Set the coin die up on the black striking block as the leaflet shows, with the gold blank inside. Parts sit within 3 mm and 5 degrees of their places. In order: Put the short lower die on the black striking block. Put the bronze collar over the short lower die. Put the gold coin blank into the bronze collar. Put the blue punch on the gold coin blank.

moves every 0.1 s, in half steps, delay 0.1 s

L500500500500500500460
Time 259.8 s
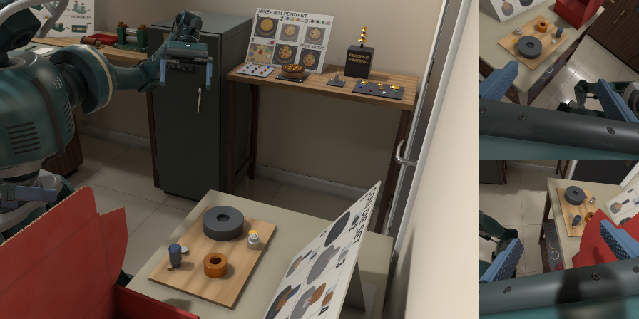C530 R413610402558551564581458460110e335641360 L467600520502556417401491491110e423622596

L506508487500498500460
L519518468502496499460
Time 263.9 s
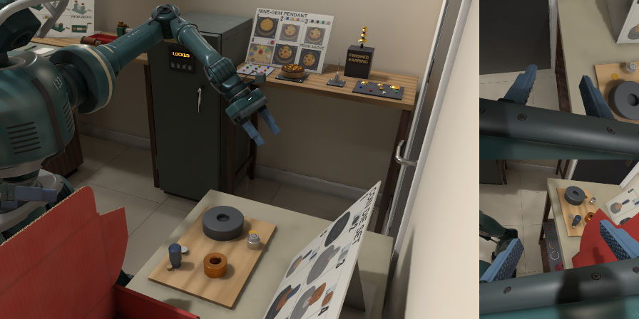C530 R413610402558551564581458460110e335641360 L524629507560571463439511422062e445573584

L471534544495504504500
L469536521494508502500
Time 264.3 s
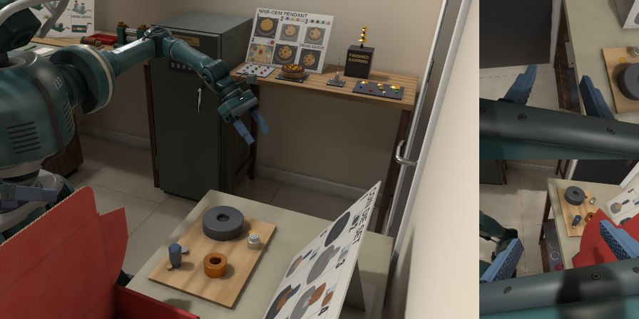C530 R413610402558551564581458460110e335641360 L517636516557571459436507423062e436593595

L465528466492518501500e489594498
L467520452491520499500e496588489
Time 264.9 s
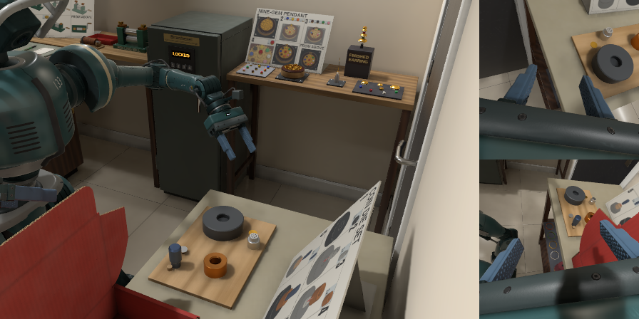C530 R413610402558551564581458460110e335641360 L506644503547566441421501438062e433620593

L479498463495512498500e504536482
L486498473497510497500e504526486
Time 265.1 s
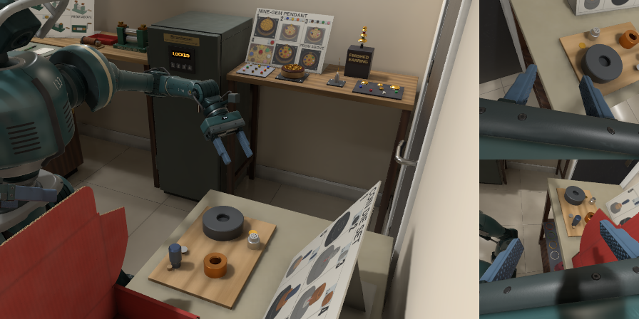C530 R413610402558551564581458460110e335641360 L503644498544563436418500443062e433625590

L492498484497506499500e503516490
L496500493
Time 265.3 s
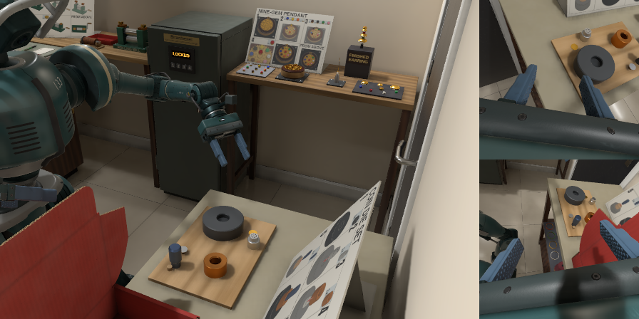C530 R413610402558551564581458460110e335641360 L502644494542562434416500446062e434628589

hold
hold
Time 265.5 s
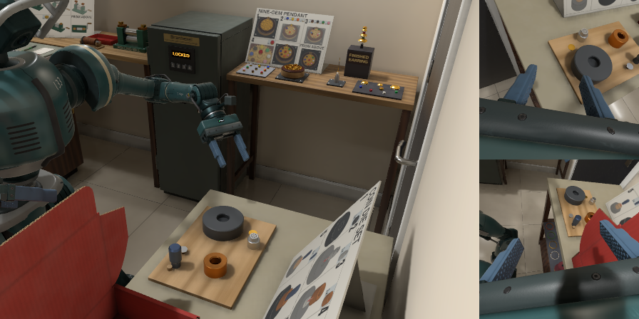C530 R413610402558551564581458460110e335641360 L501644493541562433415500447062e434629588

L508504480
L515508457
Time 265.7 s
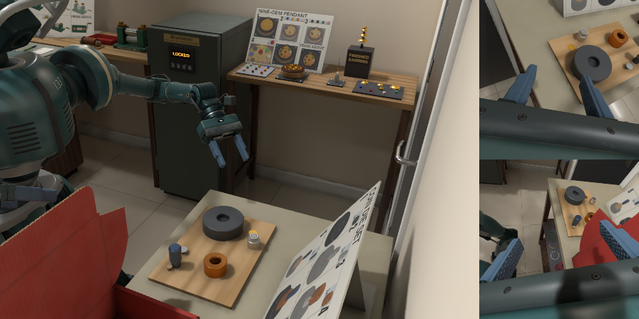C530 R413610402558551564581458460110e335641360 L501644493541562433415500447062e434629588

L520510434501498502500
L521512421503498501500
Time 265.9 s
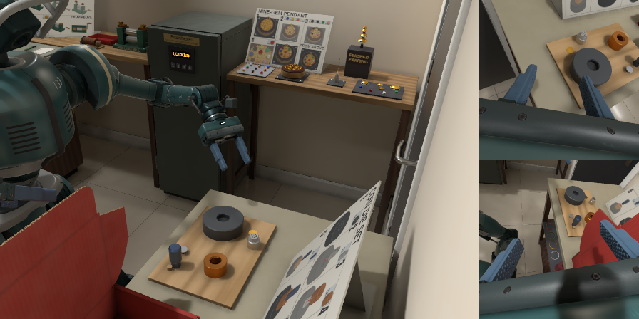C530 R413610402558551564581458460110e335641360 L503645489541562433415500447062e438632584

L523512412503498501500
L524514409503498501500
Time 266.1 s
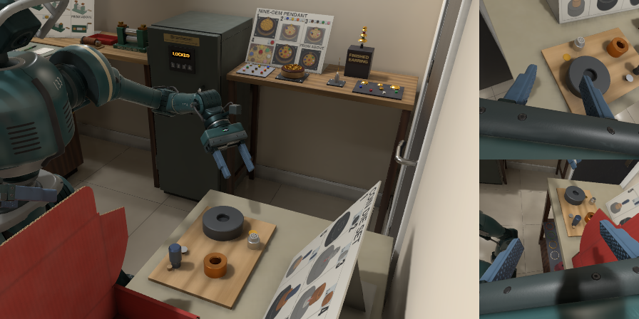C530 R413610402558551564581458460110e335641360 L505646480541563434415500447062e443637576

L524514411503498501500
L524516411503498501500
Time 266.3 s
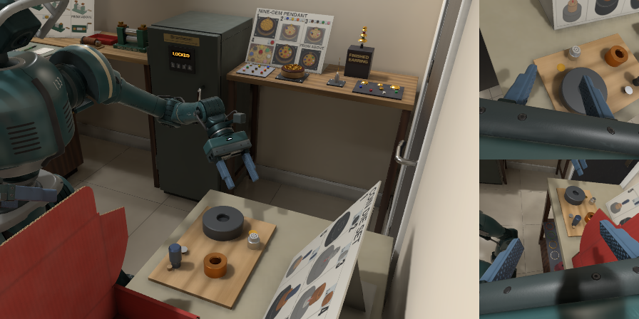C530 R413610402558551564581458460110e335641360 L507647470541564435416500446062e449642566

L524522416501498502500
L522530423501498502500
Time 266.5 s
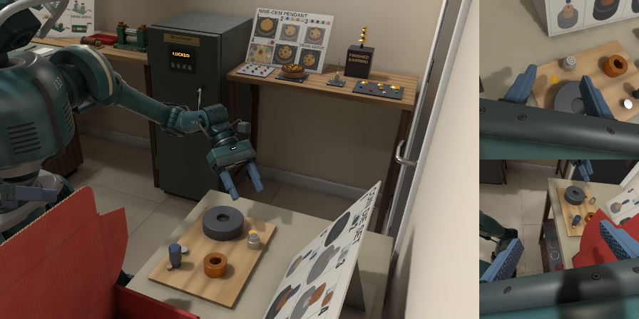C530 R413610402558551564581458460110e335641360 L510649460541565436416500446062e453644556

L516536448
L507536472
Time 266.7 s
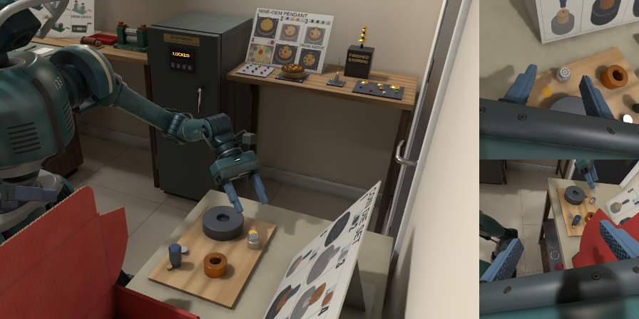C530 R413610402558551564581458460110e335641360 L512652451541565436416500446062e456646547

L504522492500500500500
hold
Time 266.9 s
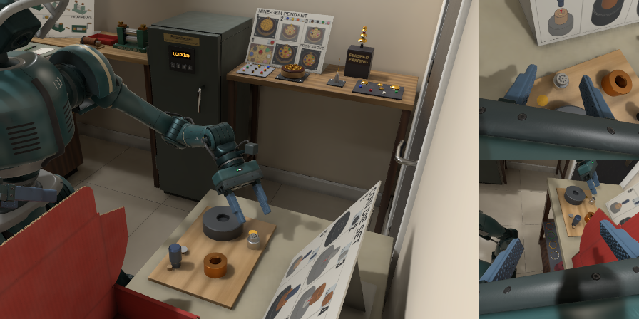C530 R413610402558551564581458460110e335641360 L513656448541565437416500445062e456647544

L500502500
hold
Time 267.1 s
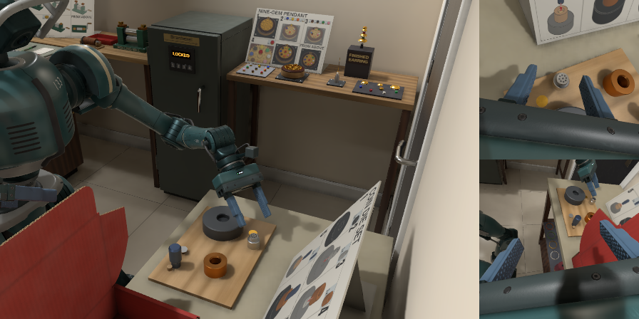C530 R413610402558551564581458460110e335641360 L513657448541566437416500446062e456647544

L499502498500500500490
L502514487
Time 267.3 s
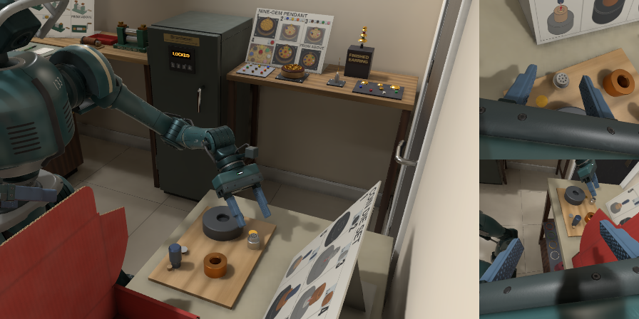C530 R413610402558551564581458460110e335641360 L513657448541566437416500446062e456647544

L502530476
L500538477
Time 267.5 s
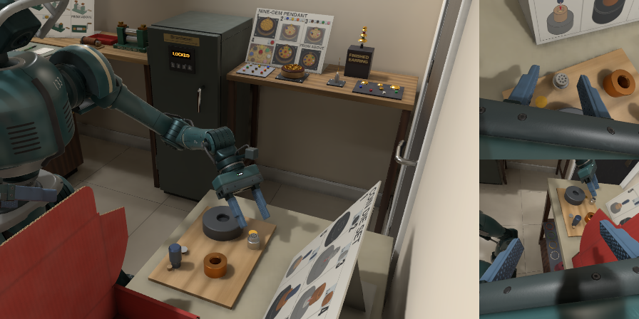C530 R413610402558551564581458460110e335641360 L513658446541566437416500446052e455648543

L499540484
L502530493
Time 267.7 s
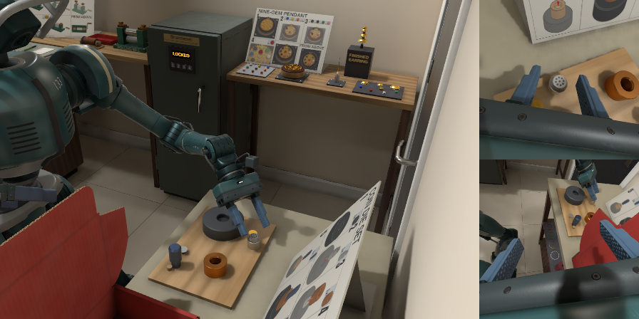C530 R413610402558551564581458460110e335641360 L513663444541566437416500446052e455649541

L501522496
hold
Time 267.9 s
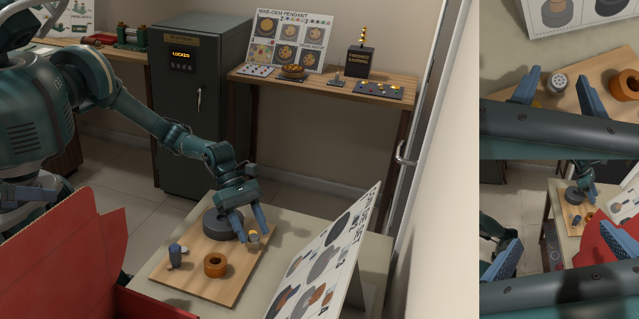C530 R413610402558551564581458460110e335641360 L514666443541566437416500446052e454650540

L500504500
hold
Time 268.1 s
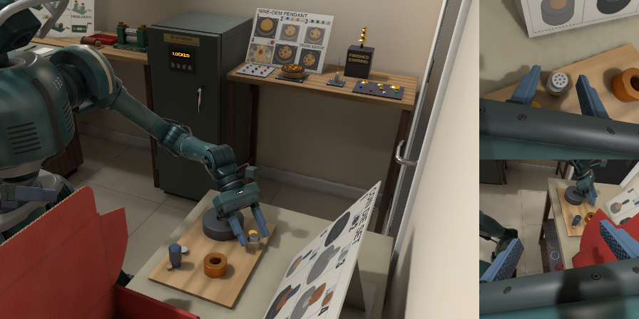C530 R413610402558551564581458460110e335641360 L514668442541566437416500446052e453651540

hold
L500500500500500500468
hold
